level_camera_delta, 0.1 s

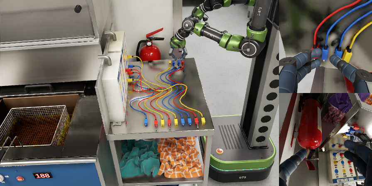R 240 735 1618, -62 73 -28, 42 0 -91, 71, tips 0 -45 145, 12 44 147, -12 44 147. L 162 836 1438, 4 99 16, -100 4 1, 15, tips 0 17 145, 12 -16 147, -12 -16 146. Base. Camera 878, -5 60 80, 100 9 0

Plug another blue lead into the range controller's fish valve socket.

R500500500500500500501i500500500m500500500 L499516500500500500501t500501500i500499500m500500500 B500500500
